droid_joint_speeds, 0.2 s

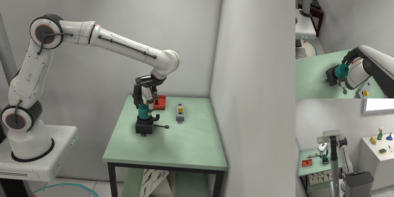R joints -10 23 90 -1 105 -158, 522 190 937, 0 0 -100, -60 80 0, 61, tips 22 25 176, 34 107 178, 8 107 178, -14 57 94, -30 55 84. Torso joints 417. Camera 637 -698 1465, -10 88 -47, 99 11 -1

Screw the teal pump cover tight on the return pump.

[0.01, -0.01, 0.01, 0.02, -0.02, 0.04, 0.68, 0.000, 0.044, 0.000, 0.000, -0.046, 0.000, 0.000, -0.043, 0.000, 0.000, 0.000, 0.000, 0.000, 0.000, 0.000, 0.000]
